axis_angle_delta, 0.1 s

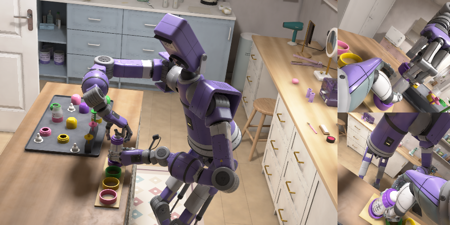R 403 -11 144, 0 0 -100, -88 48 0, 57, tips 15 11 125, 23 83 125, 6 82 125, -10 40 66. L 403 -6 79, 16 -94 -31, -99 -17 0, 49, tips 16 -15 124, 24 -79 125, 7 -79 125, -11 -43 56. Base. Camera 1128 1507 1155, -48 -75 -46, -86 49 10

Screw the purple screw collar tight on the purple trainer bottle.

right position: 0.1 -0.1 -0.1; rotation: 0.00 0.00 -1.00 1.5; gripper: 4.7; thumb: 0.0 0.5 0.0; index: 0.0 -0.5 0.0; middle: 0.0 -0.5 0.0; ring: 0.0 0.0 -0.1
left position: 0.0 0.0 0.0; gripper: 3.4; thumb: 0.3 -3.7 -1.1; index: -0.2 1.9 -0.4; middle: 0.0 1.9 -0.6; ring: 0.0 0.0 0.0
base: 0.0 0.0 0.0
